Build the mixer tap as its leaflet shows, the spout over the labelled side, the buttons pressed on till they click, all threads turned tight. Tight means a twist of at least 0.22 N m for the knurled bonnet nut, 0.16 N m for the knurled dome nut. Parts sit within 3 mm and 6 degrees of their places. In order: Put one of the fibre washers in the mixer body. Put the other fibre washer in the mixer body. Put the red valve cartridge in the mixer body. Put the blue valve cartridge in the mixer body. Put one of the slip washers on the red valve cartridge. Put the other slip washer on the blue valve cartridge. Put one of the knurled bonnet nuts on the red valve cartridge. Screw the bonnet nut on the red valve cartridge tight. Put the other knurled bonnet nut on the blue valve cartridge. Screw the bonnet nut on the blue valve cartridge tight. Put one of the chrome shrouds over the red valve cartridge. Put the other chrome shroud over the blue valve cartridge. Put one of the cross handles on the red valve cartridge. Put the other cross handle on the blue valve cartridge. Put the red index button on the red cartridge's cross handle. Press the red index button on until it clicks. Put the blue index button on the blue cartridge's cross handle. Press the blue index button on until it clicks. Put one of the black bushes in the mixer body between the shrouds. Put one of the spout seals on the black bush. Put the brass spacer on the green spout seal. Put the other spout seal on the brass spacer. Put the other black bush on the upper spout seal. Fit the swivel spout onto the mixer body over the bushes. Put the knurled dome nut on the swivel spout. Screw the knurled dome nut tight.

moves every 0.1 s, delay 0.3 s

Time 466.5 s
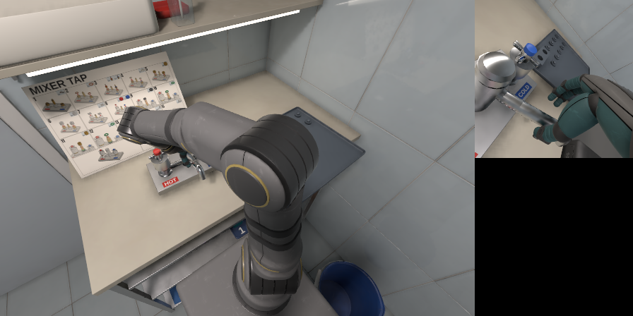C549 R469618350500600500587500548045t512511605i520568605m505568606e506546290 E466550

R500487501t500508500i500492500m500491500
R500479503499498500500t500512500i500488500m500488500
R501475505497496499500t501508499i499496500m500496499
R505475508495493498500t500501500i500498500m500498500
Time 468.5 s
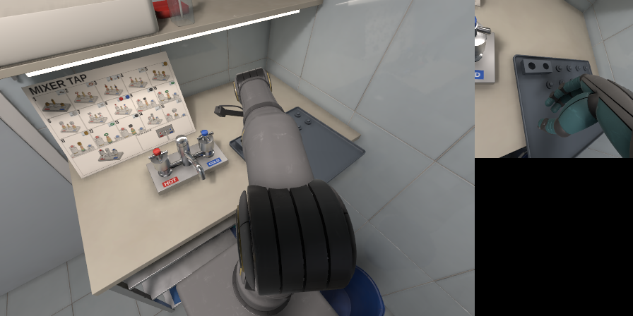C549 R515610360498597474525526593020t512523605i520555605m505556605e510545270 E466550

R556516488507478507500
R554517486508478506500
R551518485509477505500
R549519484509477503500
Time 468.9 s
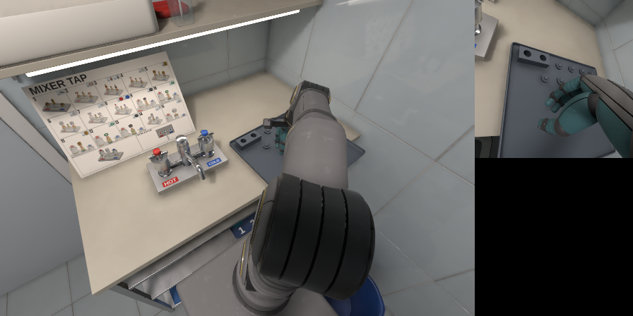C549 R534615357494597478498522598020t512523605i520555605m505556605e514545271 E466550

R546519483510477501500
R542520484510478499500
R538521484510478498500
R532522485509479497500
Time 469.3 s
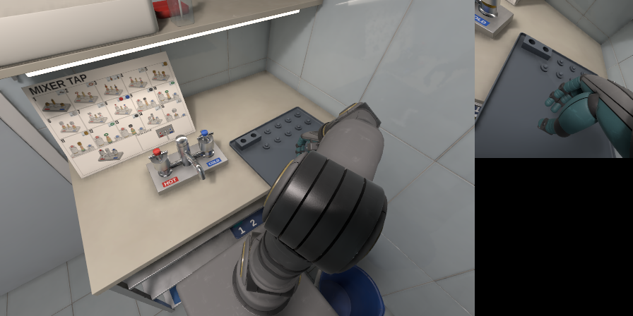C549 R551621352493599486473511596020t512523605i520555605m505556605e517545278 E466550

R526521487507481497500
R518520489506484497500
R511518492504488497500
R505516495503492497500
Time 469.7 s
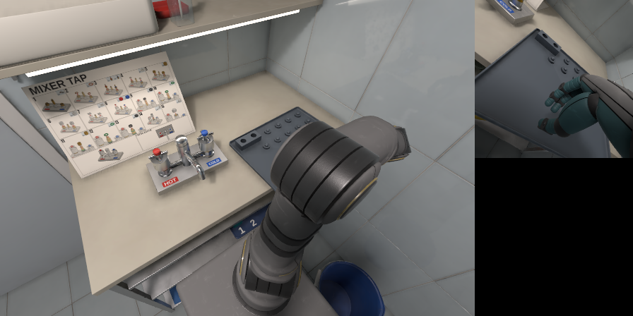C549 R562628347497600496451502587020t512523605i520555605m505556605e521546289 E466550

R502513498
R500509500500498499500
hold
hold
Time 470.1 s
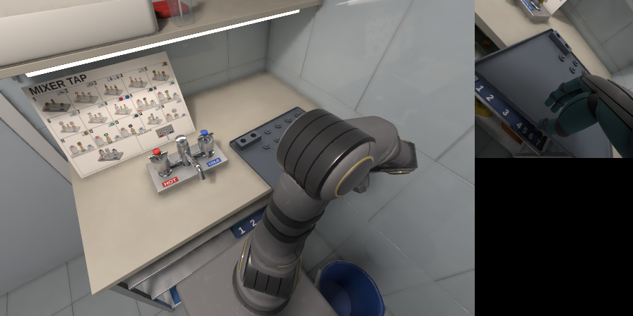C549 R565634345500600500442500581020t512523605i520555605m505556605e523547295 E466550

hold
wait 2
R500502500
R500504500501500501500
R500508500
